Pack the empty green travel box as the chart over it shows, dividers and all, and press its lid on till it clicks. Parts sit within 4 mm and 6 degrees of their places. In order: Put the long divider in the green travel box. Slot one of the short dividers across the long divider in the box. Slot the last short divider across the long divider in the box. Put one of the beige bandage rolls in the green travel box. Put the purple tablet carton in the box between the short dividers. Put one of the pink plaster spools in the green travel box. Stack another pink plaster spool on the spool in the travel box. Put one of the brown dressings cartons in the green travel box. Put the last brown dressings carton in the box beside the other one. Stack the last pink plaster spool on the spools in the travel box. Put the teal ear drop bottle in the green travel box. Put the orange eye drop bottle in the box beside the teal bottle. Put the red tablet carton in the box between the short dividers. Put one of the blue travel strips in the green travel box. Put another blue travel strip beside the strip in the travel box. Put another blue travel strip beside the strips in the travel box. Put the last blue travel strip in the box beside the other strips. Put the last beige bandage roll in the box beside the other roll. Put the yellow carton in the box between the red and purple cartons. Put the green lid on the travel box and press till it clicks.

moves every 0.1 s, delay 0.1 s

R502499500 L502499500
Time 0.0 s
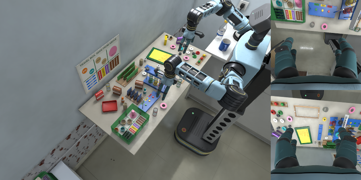C556 R591712480500600500443500418112t519434631i519566631m481566631r481434631e650670527 L548721395500600500557500583112t519566631i519434631m481434631r481566631e607668345

hold
L502500499501498500500
R502500501 L502502498503494499500e500507496
L503504497505490498500e500514492
L504506497507486497500e500520489
L504509498509484496500e499525488
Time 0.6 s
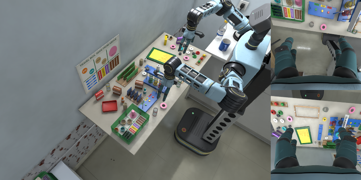C556 R591712480500600500443500418112t519434631i519566631m481566631r481434631e650670527 L548722394501600504550496587112t519566631i519434631m481434631r481566631e607670344

L504511501510481494500e497530488
L505513506511479492500e495534489
L505514513512479491500e491538492
L505515521512479489500e486540496
L505513530510481487500e480541501
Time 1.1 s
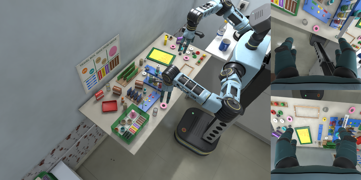C556 R591712480500600500443500418112t519434631i519566631m481566631r481434631e650670527 L550728397509597522520476595112t519566631i519434631m481434631r481566631e606683339

L505510538508483486500e473536508
L505505544505485487500e470529513
L506500548501486488500e468522519
L508494549498487489500e466515524
Re500500499 L509490548494488491500e466505527
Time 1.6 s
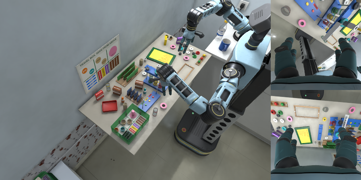C556 R590712480500600500443500418112t519434631i519566631m481566631r481434631e650670527 L552731414521592533490468594112t519566631i519434631m481434631r481566631e595697343

L509485544491488494500e469494530
L507481539488488497500e472483531
L506477534485486500500e475473531
L505477525485486503500e482471527
R502499500 L504476518485485506500e489468522
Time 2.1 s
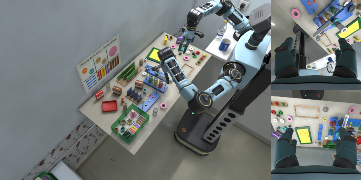C556 R591712480500600500443500418112t519434631i519566631m481566631r481434631e650670527 L555724432521595522470485594112t519566631i519434631m481434631r481566631e582695356

L502476511486484508500e494468519
L500477506487484509500e498468516
L499479502489485508500e501471513
L499482500491487507500e503474511
L499485499493490506500e503480508
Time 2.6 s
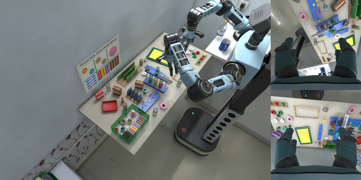C556 R591712480500600500443500418112t519434631i519566631m481566631r481434631e650670527 L554715435506600506450498586112t519566631i519434631m481434631r481566631e580681364

L500489499495492505500e503486505
L501493499
L502497499498498502500
L502499500
hold
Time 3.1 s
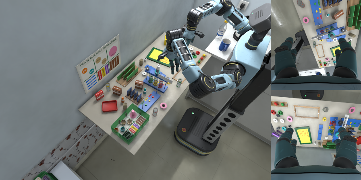C556 R591712480500600500443500418112t519434631i519566631m481566631r481434631e650670527 L554711434500600500442500581112t519566631i519434631m481434631r481566631e581675365

hold
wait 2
L503499500
hold
L503498501
hold
